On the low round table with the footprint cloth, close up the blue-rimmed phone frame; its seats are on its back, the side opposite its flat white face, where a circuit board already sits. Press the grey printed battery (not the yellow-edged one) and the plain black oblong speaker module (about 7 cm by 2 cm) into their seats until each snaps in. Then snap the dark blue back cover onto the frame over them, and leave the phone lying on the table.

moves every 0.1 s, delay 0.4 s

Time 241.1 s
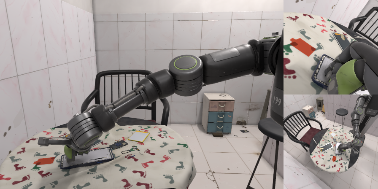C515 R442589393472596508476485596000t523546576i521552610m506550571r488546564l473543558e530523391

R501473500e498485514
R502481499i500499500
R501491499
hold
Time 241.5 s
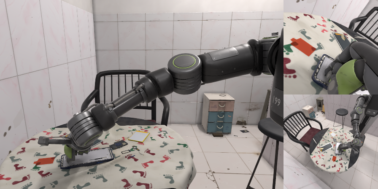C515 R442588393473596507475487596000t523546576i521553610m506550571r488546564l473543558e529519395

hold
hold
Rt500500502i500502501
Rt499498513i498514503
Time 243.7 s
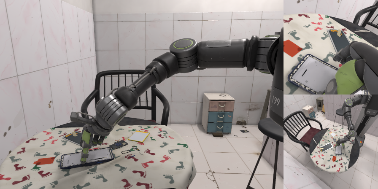C515 R452586400463591483467504594060t516498613i517597610m506550571r488546564l474543558e536511424

R501502499i500503499
Ri499503499
Ri499503499
Rt500504500i499500500
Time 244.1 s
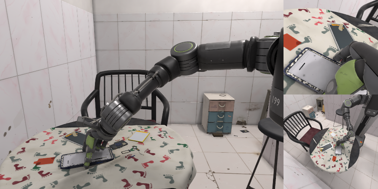C515 R452590400463591483467504594060t516498613i517598610m506550571r488546564l474543558e536513423

Rt500506500i501500500
hold
Rt500505500
Rt500505500i500501500
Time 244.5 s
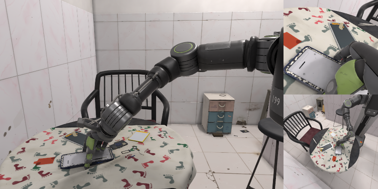C515 R452591400463591483467505594061t516498613i517600609m506550571r488546564l474543558e536513423

Rt500505500
Rt500502500
Rt500506500i499493502r500500499
Rt501513500i500487503m500500497r500500498l501500498
Rt501519500i500482504
Ri501484503r500500498
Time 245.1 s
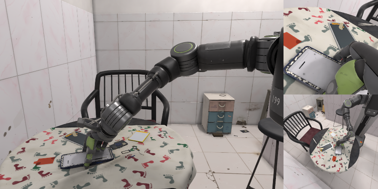C515 R452591400463591483467505594053t516506613i517600609m506550571r488546564l474543558e536513423

Rt501519499m501500497r500500498l501500498
Rr500500498
Rm500500497r500500498l500500498
Rr500500498l500500498
Ri500487502m500500498r500500498
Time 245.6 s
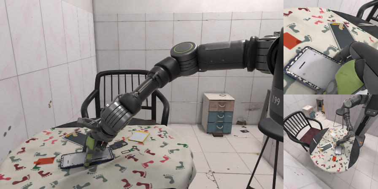C515 R452590401463591483467504594050t516507614i517596610m506550568r488546562l475543556e536513423

hold
R500499499m500500498r500500498l500500499
R500497499
R500495499i500488502m500500498r500500498
R500493499
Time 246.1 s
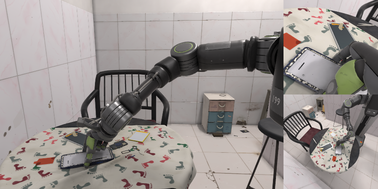C515 R452590400463591483467504594051t516506613i517595611m507550564r488546558l475543553e536513423

R501493499
hold
hold
R500497500
hold
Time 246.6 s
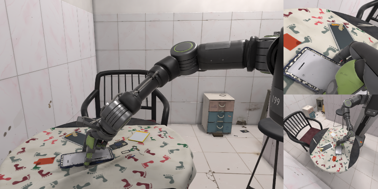C515 R452589400463591483467505594051t515506613i517594611m507550562r488546557l475543552e536512424

hold
hold
R501499499
R501501499
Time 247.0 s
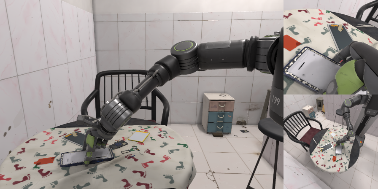C515 R452588401463591483467505594051t515506613i517594611m507550562r488546556l475543552e536512424

R501503499
R500504499
R500504499
R501502499
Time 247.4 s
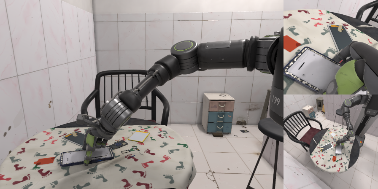C515 R452589401463591483467505594051t515506613i517594611m507550562r488546556l475543552e536512424

hold
Rt503521499i500489502m500500499r500501499l500501499
hold
hold
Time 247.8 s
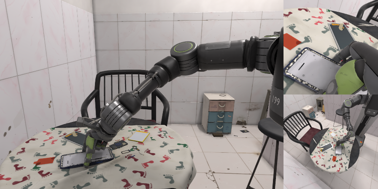C515 R452590400463591483467504594051t515506613i517595611m507550562r488546556l475543552e536513423

hold
Rt502514500i500493502
Rt500503500i500499500
Rt500499500i500501500
Rt500498500i500501500
Rt500499500i500502499
Rt500498500i500502499
Rt500495500i500506498m500500503r500500501l500500501
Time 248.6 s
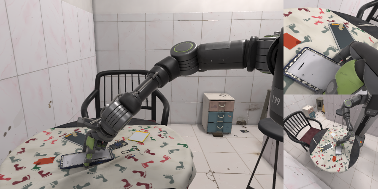C515 R452590400463591483467504594052t516505613i517595611m507550561r488547556l475544551e536513423

Rm500499506r500498503l500498502
Rm500500507r500499505l500499504
R500499500i500501499m500500506r500500503
Ri500499500m500501504r500500502
Rm500500503r500500502l500500501
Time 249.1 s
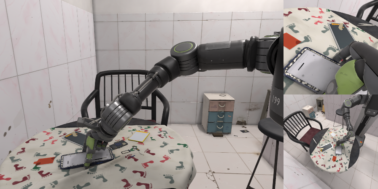C515 R452590400463591483467505594058t516500613i517598610m507550562r488547556l475544552e536513423

Rr500500504l500501503
hold
R500498500
R500497500
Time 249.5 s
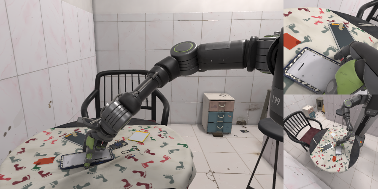C515 R452590401463591483467505594061t516498613i517600609m507550569r488546560l475543555e536513423

R500494500
R501487500
R502479499
R503474498500499500500
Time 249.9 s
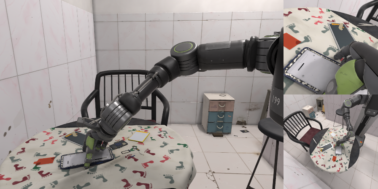C515 R452590401463591483467505594061t516498613i517600609m507550570r488546564l474544558e536513423

R507473496500498501500
R515469493500495502500e512488518
R523466489501493503500
R528464487501492504500
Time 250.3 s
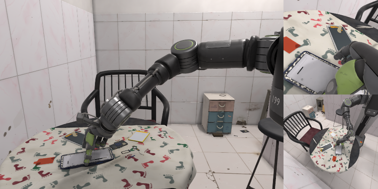C515 R452585401463591483467505594061t516498613i517600609m507550570r488546564l474544558e537509425

R529464486501491504500
R529464486501491504500
R526468488501492503500
R516481492
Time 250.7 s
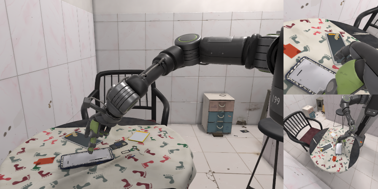C515 R459573398461590480461503592061t516498613i517600609m507550570r488546564l474544558e543504433

R506492496500498501500
hold
hold
hold
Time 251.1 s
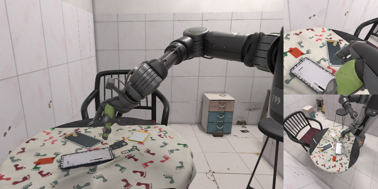C515 R469560393459588477451500587061t516498613i517600609m507550570r488546564l474544558e549499439

hold
hold
hold
hold
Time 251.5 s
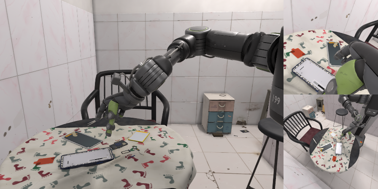C515 R470559393459588477450500587061t516498613i517600609m507550570r488546564l474544558e550499439

hold
hold
hold
hold
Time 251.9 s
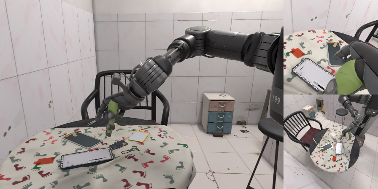C515 R470559393459588477450500587061t516498613i517600609m507550571r488546564l474544558e550499439

hold
hold
hold
hold
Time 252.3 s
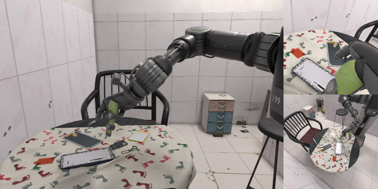C515 R470559393459588477450500587061t516498613i517600609m507550570r488546564l474544558e550499439

done
